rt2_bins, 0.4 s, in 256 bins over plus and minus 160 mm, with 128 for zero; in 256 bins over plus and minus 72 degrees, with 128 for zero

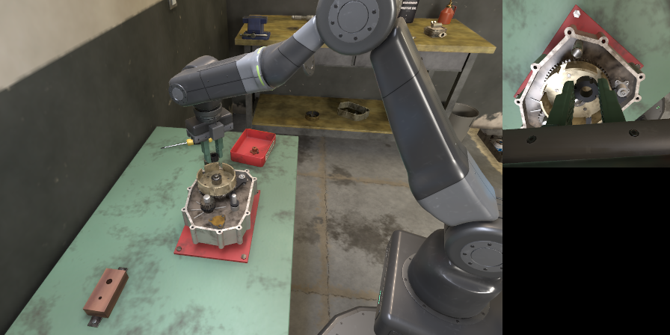R 661 -66 180, 0 0 -100, -48 -88 0, 26. Camera 278 477 676, 34 -69 -64, -90 -43 -1

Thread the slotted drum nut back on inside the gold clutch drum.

0 111 150 122 129 128 157 255
